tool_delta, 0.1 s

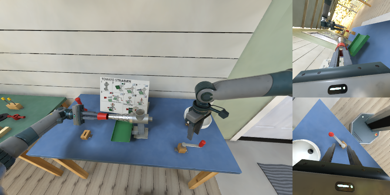R 251 502 292, 6 99 -14, -84 -2 -55, 50. L -300 519 430, 100 1 -8, -4 87 -50, 14. Base. Camera 689, 0 64 77, 100 0 0

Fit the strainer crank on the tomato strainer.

R482519527517511455500 L500500499500500500505 B500500500
